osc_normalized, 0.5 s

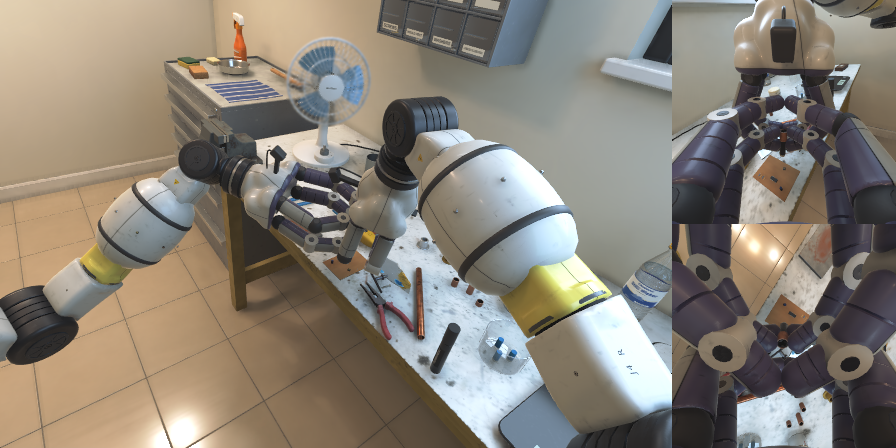R 858 -163 82, 18 21 -96, 96 15 22, 6, tips 29 -16 210, 29 15 210, -29 10 209, -29 -10 209. L 836 -142 158, 18 -97 -18, -97 -14 -21, 0, tips 29 12 233, 29 -12 233, -29 -18 234, -29 18 234. Camera 258 -344 602, 74 31 -59, 45 -89 10

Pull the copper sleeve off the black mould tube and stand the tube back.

[0.000, 0.000, 0.000, 0.000, 0.000, 0.000, 1.00, 0.000, 0.000, 0.000, 0.000, 0.000, 0.000, 0.000, 0.000, 0.000, 0.000, 0.000, 0.000, -0.004, -0.005, 0.028, 0.000, 0.000, 0.000, 1.00, 0.000, -0.087, -0.043, 0.000, 0.128, -0.064, 0.000, 0.137, -0.064, 0.000, -0.140, -0.065]
